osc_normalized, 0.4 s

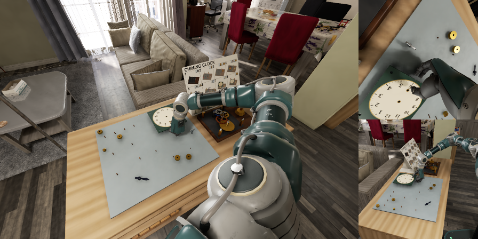R 461 -425 46, 71 -16 -69, -62 33 -71, 32, tips 15 24 125, 24 71 125, 6 70 125, -10 40 66, -21 39 59. Base. Head -49 47. Camera 105 -65 645, 45 -51 -74, -75 -66 0

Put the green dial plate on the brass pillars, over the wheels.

[0.008, -0.002, -0.059, 0.000, 0.000, 0.000, 0.34, 0.000, 0.000, 0.000, 0.000, 0.000, 0.000, 0.005, 0.008, 0.002, 0.000, 0.000, 0.000, 0.000, 0.000, 0.000, 0.000, 0.000, 0.000, 0.000, 0.000]
